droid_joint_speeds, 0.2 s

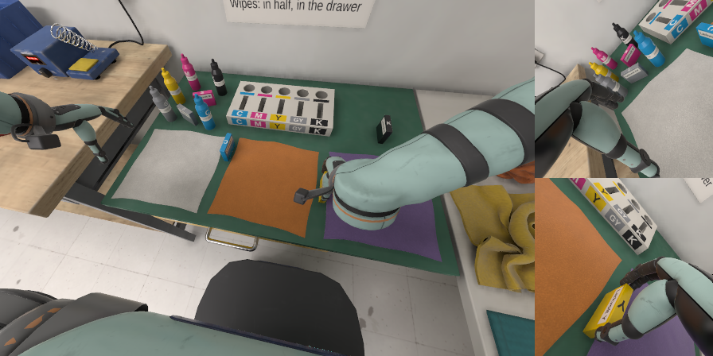R joints 123 48 -108 142 -155 94 -76, 400 -75 849, 0 1 -100, 100 -4 0, 60, tips 13 3 105, 18 76 105, 3 76 105. L joints -23 81 53 134 104 -87 59, 391 403 941, 0 0 -100, -100 0 0, 81, tips 13 10 103, 18 -89 104, 3 -90 105. Torso joints 150. Base. Head 10 48. Camera 196 15 1240, 45 11 -89, 17 -98 -4

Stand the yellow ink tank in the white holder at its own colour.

[0.05, 0.05, 0.05, 0.02, 0.09, -0.01, -0.04, 0.44, 0.000, 0.000, 0.000, 0.000, 0.000, 0.000, 0.000, 0.000, 0.000, 0.00, 0.00, 0.00, 0.00, 0.00, 0.00, 0.00, 0.00, 0.000, 0.000, 0.000, 0.000, 0.000, 0.000, 0.000, 0.000, 0.000, 0.000, 0.000, 0.000, 0.00, 0.00, 0.00]
